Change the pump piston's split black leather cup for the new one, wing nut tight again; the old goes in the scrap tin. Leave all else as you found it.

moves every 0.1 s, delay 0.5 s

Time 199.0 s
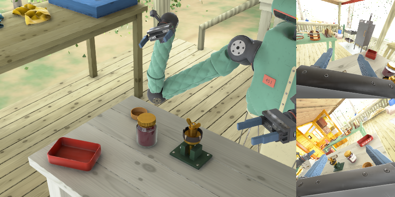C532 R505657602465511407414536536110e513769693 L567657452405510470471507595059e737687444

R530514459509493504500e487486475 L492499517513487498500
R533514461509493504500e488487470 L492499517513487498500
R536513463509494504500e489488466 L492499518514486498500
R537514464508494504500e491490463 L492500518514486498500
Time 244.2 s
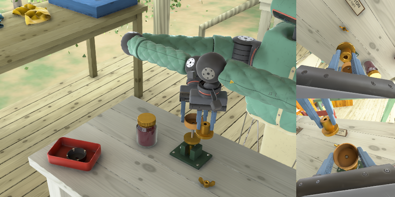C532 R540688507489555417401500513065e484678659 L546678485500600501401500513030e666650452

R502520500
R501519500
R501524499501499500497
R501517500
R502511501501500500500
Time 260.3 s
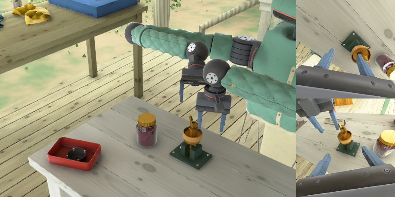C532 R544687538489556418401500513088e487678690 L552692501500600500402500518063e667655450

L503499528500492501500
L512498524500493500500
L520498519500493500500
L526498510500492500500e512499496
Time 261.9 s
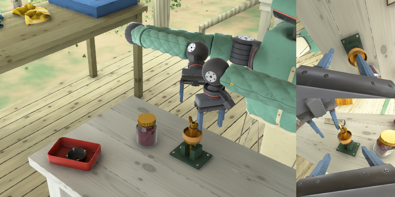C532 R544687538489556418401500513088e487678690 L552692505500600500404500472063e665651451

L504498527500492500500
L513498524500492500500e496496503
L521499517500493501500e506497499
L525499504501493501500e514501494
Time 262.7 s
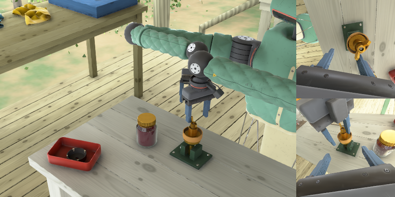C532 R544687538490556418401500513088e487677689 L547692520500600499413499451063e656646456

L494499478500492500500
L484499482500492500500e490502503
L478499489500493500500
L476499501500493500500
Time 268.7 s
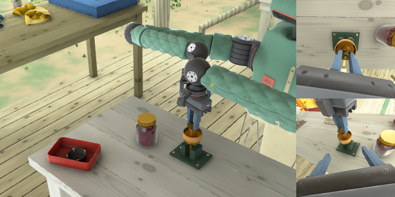C532 R544687538490556418401500513088e487677690 L540694509500600500446500584020e652659454

L501499500500526500500
L502499500500511500500
hold
hold
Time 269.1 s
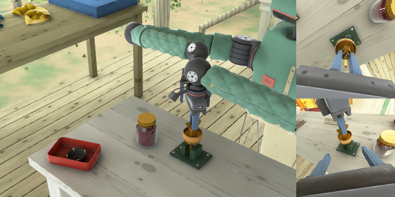C532 R544687538490556418401500513088e487677690 L541694509500600500502500600020e651664453

L501499500500501500540
L501499500500501500540
L502499500500501500537
L502498500
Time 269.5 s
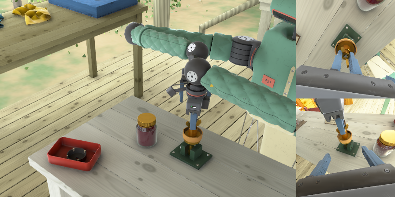C532 R544687538490556418401500513088e487677690 L541694509500600500524500597020e651664453

hold
hold
L502499500500488500500
L502499500500466500500
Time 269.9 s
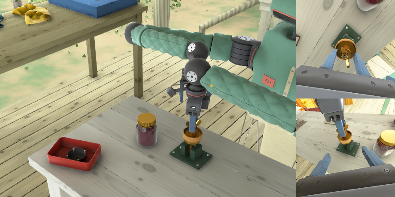C532 R544687538490556418401500513088e487677690 L540694509500600500525500597060e651664453

L501498500500450500500e499493502
L501498501500445501500
L502498501500446501500e500491502
L502499500500444500500
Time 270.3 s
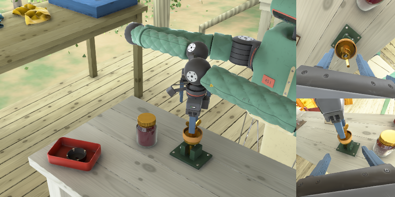C532 R544687538490556418401500513088e487677690 L541694509500600500519500598063e651664453

L501498500500445500500e499490503
L501499500500445500500
L502498500500446500500e499491503
L502498500500445500500
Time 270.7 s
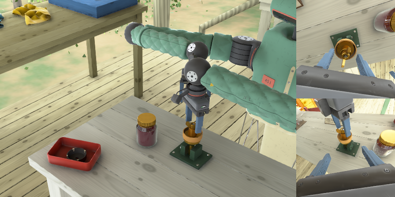C532 R544687538490556418401500513088e487677690 L541694509500600500446500584063e652660454

L502497500500445500500e499488504
L502499500500445500500
L501498500500446501500e500488504
L501499500500444500500
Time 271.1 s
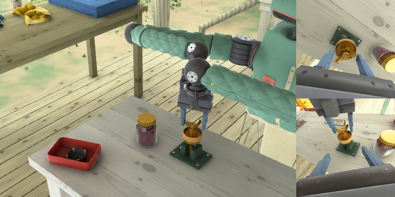C532 R544687538490556418401500513088e487678690 L540694509500600500402500518063e654654454

L502497500500444500500e498487506
L502499500500445500500
L502498500500445500500e498487506
L502499500500445500500
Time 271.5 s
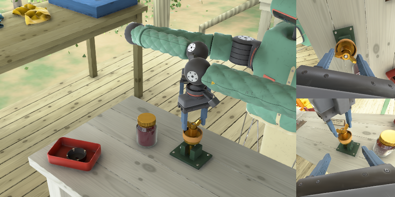C532 R544687538490556418401500513088e487677690 L541694509500600500419500442063e655648456

L501498500500457500500e497488506
L501499500500478500500
hold
L502499500
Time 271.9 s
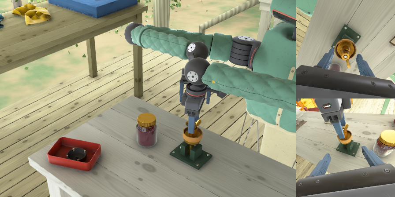C532 R544687538490556418401500513088e487678690 L541694509500600500487500401063e657641458

L502499500500500501460
L502499500500500501460
L502498500500500500460
L502498500500500500460
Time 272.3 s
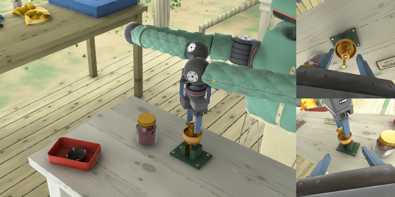C532 R544687538490556418401500513088e487677690 L540694509501600500526500403063e657637460

L501499500500500500463
L501499500
hold
hold
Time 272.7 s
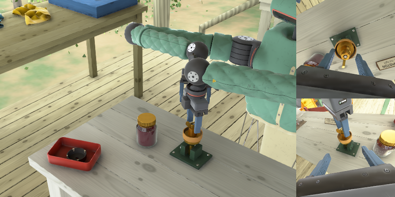C532 R544687538490556418401500513088e487677690 L541694509500600500526500404037e657637459

L501499500500510500500
L501499500500526500500
L502499500500539500500e492517496
L502499500500543500500
L502499500500544500500e493517496
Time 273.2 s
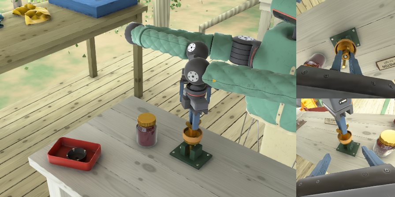C532 R544687538490556418401500513088e487678690 L541694509500600500526500404020e657637459

L502499500500545500500
L502499500500535500500
L502499500500520500500
hold
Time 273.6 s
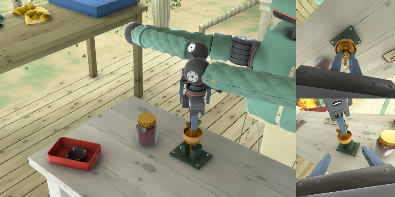C532 R544687538490556418401500513088e487678690 L540694509500600500488500401020e656642458

hold
L502499500500504500530
hold
hold
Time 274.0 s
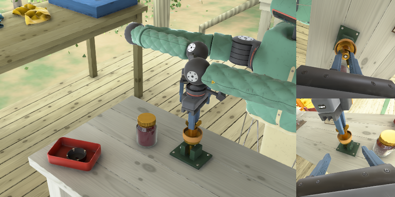C532 R544687538490556418401500513088e487677690 L540694509500600500441500419020e656646456

hold
L502496501
L502488501e496496503
L501477500e496491505
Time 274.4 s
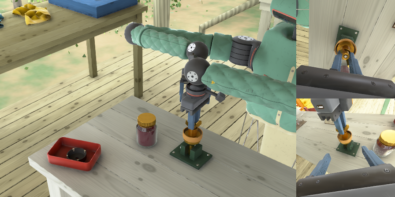C532 R544687538490556418401500513088e487678689 L540694509500600500439500421039e656647456

L502468500e496489506
L505464502e497488506
L515461506e506487503
L525463509e512487501
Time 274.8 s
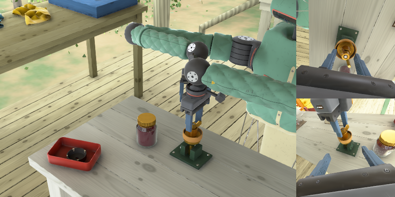C532 R544687538490556418401500513088e487678690 L541693509500600500437500422050e656645457

L528471510e513490500
L524479509
L514489505
L506495503
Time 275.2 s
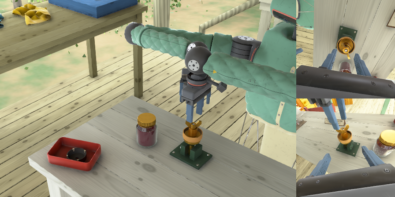C532 R544687538490556418401500513088e487677690 L542680509500600500437500422050e658638459

L502498501
hold
hold
hold
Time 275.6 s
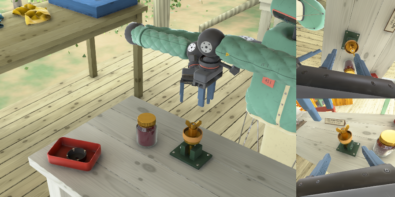C532 R545687538489556418401500513088e487678690 L552669513500600500437500422050e664634459

hold
L502499500
hold
hold
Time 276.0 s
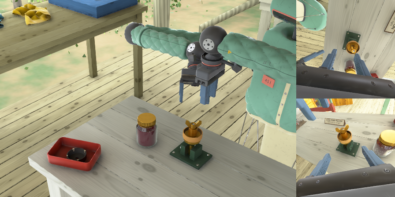C532 R544687538490556418401500513088e487678690 L552669514500600500437500422050e664634459

hold
hold
hold
hold
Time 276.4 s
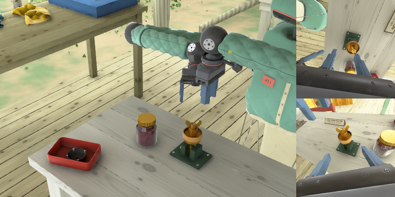C532 R544687538490556418401500513088e487678690 L552669514500600500437500422050e664634459

hold
hold
hold
hold
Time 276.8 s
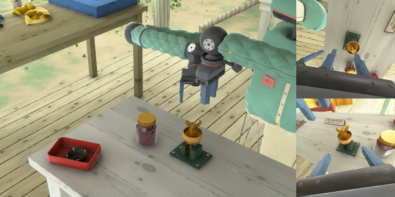C532 R544687538490556418401500513088e487678690 L552669514500600500437500422050e664634458

hold
hold
hold
hold
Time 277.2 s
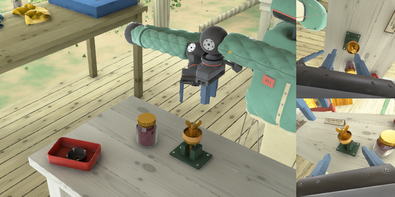C532 R544687538490556418401500513088e487678690 L552669514500600500437500422050e664634459

done
